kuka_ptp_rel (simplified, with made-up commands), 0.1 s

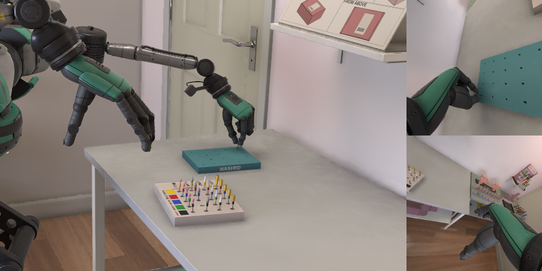R joints 69 130 -32 123 119 -65 9, 370 -418 294, 0 0 -100, 100 0 0, 96, tips 15 -12 123, 21 106 124, 4 106 125, -13 107 122, -28 104 102. L joints 104 57 -100 68 107 -44 -40, 681 374 45, 13 15 -98, -77 64 -1, 0, tips 15 -37 124, 16 -54 126, 6 -44 72, -10 -41 65, -21 -39 58. Torso joints 160. Camera 438 -1421 614, 8 95 -30, 100 -7 4

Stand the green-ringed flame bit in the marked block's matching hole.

R: PTP_REL {A1 0.05, A2 0.04, A3 0.02, A4 0.05, A5 0.02, A6 -0.02, A7 0.02}
L: PTP_REL {A1 -0.57, A2 1.68, A3 0.70, A4 1.80, A5 0.47, A6 1.82, A7 -0.56}
